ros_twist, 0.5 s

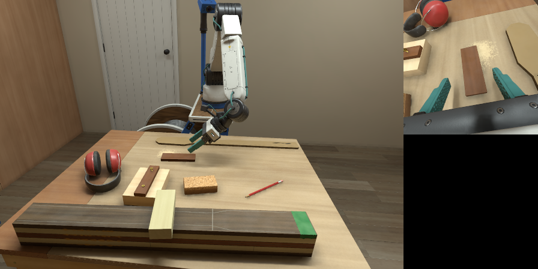R 175 -629 69, -76 -6 -65, -8 100 0, 80. Camera 306 -1501 508, -10 91 -41, 99 11 1

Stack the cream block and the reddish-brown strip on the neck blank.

twist: {linear: {x: -0.049, y: -0.001, z: -0.051}, angular: {x: 0.00, y: 0.00, z: -0.01}}
gripper: {position: 0.080}
